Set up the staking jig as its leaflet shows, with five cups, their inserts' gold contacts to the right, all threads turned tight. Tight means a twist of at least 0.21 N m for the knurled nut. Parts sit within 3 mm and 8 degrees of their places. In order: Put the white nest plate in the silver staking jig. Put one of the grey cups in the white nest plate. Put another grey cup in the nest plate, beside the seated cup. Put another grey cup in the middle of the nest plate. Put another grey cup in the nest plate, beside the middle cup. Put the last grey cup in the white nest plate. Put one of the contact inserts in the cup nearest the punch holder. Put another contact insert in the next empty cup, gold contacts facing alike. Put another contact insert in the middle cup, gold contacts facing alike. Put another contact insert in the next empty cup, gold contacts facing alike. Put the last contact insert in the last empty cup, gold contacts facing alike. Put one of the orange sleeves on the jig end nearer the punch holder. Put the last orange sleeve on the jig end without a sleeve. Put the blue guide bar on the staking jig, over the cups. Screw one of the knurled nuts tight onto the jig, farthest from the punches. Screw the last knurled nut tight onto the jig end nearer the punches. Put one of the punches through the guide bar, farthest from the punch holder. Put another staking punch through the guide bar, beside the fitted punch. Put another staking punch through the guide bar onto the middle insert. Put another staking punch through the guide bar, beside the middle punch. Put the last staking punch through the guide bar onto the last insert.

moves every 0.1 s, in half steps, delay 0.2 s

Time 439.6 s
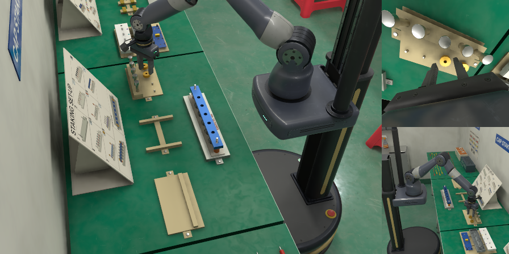C546 R459779596500600500420500560041e520664575

R501516498
R503510499
R502504501
hold
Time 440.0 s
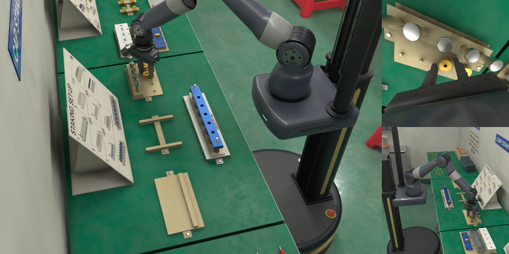C546 R459784596500600500420500560041e518666575

hold
R503498499500500500460
hold
hold
hold
